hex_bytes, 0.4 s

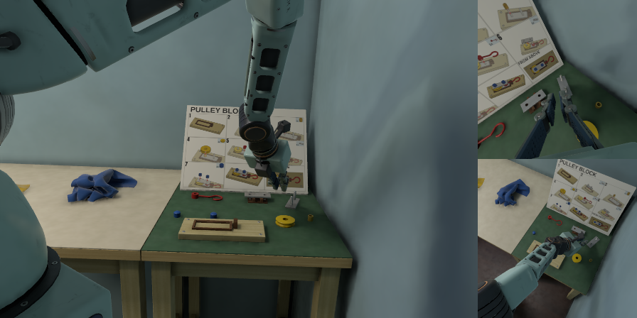R 124 281 821, 32 70 64, 90 0 -44, 12. Base. Camera 364, 1 25 97, 100 -4 0

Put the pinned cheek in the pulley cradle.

8778E18C8A147FE5E9D69800800800
